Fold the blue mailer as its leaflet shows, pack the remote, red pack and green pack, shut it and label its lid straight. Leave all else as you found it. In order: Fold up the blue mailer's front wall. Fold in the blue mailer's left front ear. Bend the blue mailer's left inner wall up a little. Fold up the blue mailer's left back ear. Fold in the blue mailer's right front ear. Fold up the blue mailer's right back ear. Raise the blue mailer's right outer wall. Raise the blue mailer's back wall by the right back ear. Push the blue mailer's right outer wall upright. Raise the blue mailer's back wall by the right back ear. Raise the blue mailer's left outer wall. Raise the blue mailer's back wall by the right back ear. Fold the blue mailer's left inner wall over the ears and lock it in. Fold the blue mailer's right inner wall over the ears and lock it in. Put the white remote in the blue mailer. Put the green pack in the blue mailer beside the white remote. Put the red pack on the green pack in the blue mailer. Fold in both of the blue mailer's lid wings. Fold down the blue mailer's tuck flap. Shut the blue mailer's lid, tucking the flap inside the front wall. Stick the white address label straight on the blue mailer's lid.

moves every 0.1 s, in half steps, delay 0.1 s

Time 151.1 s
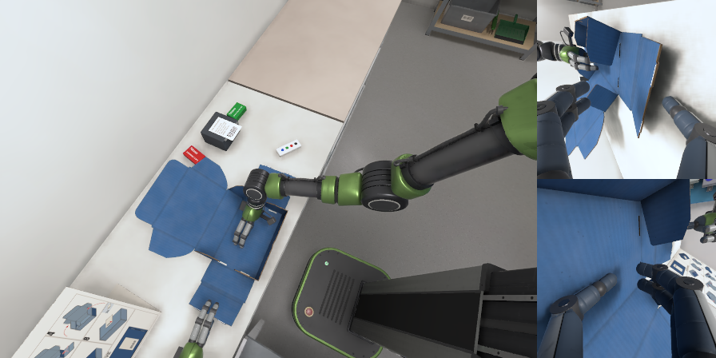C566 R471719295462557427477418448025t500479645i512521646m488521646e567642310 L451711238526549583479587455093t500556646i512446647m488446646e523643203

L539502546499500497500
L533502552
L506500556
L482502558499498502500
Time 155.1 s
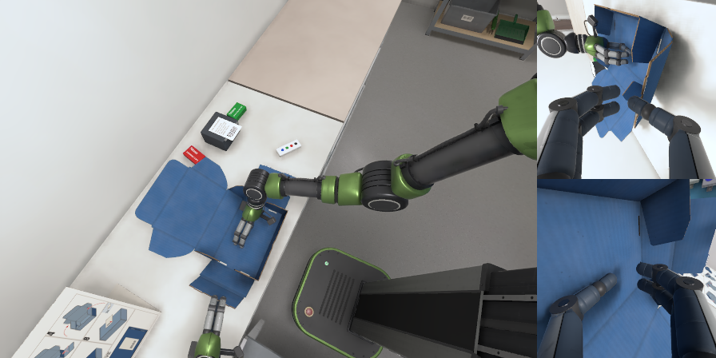C566 R471719295462557427477418448025t500479645i512521646m488521646e567642310 L460689247504549587475585453005t500509638i512486642m488486642e549647204

Lt500516508i500490505m500489505
L499498502
Lt500514505
Lm500496501
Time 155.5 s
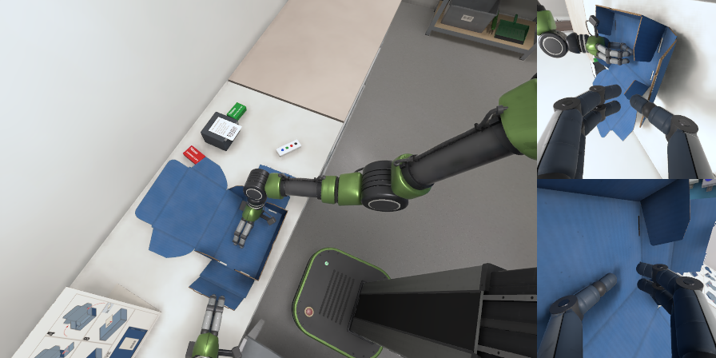C566 R471719295462557427477418448025t500479645i512521646m488521646e567642310 L460689247504550587475585453017t500517644i512483645m488483646e548647204

R499500502500500500500
hold
hold
hold
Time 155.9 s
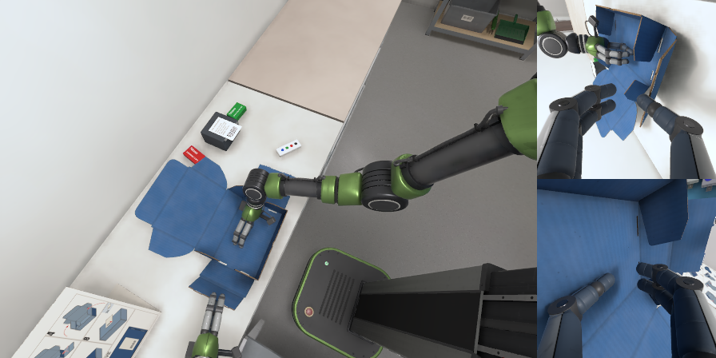C566 R471718295462557427477418448030t500474646i512521646m488521646e567642310 L460688247504550587475585453026t500522646i512479646m488479647e548647204

R506512501t500474501
Rt500476501 L498494504
R509516500t500477501 L489468517495504502500
R511514501499500497500t500478501 L479444534492508502500
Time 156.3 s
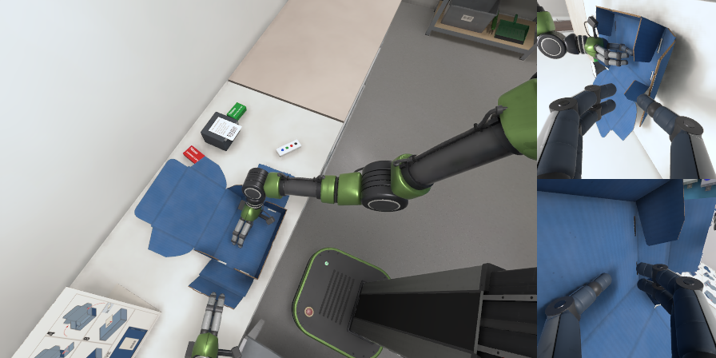C566 R470717295462557427477418448032t500472646i512521646m488521646e567642310 L460688247504550587475585453026t500522646i512479646m488479647e548647204

R511494501t500479502 L484440567491512500500
R512472504499498497500t500481502 L496458596490514497500
R515446515504498497500t500483501 L514488621489516494500
R519428533508498498500t500489500 L528516633490516493500
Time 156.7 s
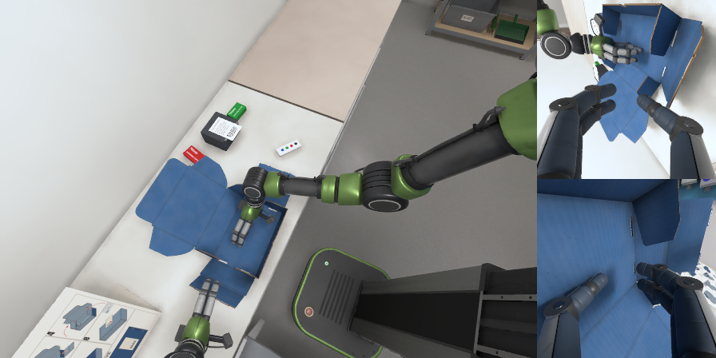C566 R471714295463557427476418448044t500460648i512521646m488521646e568643310 L458680260511555583472582450026t500522646i512479646m488479647e541647206

R523416563517498498500t500503500 L538542635489514492500
R530420591524498497500t500518498 L543560630489512492500
R533430616530498496500t500520498 L547574623486510492500
R532448629532500495500 L548586617486510492500
